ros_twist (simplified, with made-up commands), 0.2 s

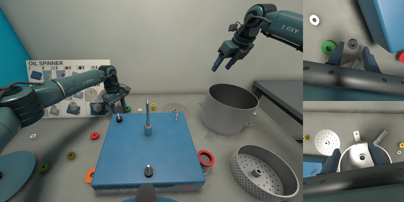R 638 -339 261, 33 8 -94, 25 -97 1, 65. L 589 142 50, -11 -13 -99, -76 65 0, 44. Base. Head -2 38. Camera 115 -3 485, 79 -3 -62, -3 -100 0

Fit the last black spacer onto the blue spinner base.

right_twist: {linear: {x: 0.000, y: 0.000, z: 0.000}, angular: {x: 0.00, y: 0.00, z: 0.00}}
right_gripper: {position: 0.065}
left_twist: {linear: {x: 0.000, y: -0.005, z: -0.060}, angular: {x: 0.00, y: 0.00, z: 0.00}}
left_gripper: {position: 0.044}
cmd_vel: {linear: {x: 0.000, y: 0.000}, angular: {z: 0.00}}
head: {pan: 0.00, tilt: 0.00}
